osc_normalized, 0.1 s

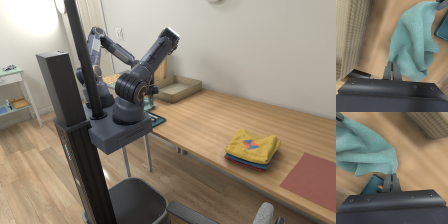R 382 82 835, 0 0 -100, 66 -75 0, 4. L 422 251 833, 0 -1 -100, -96 -29 0, 4. Base. Camera -445 -1000 1423, 60 67 -44, 72 -69 -8

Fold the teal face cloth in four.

[0.010, -0.001, 0.037, 0.002, 0.005, 0.063, 1.00, 0.002, -0.002, 0.030, 0.000, -0.001, -0.016, 1.00, 0.000, 0.000, 0.000]
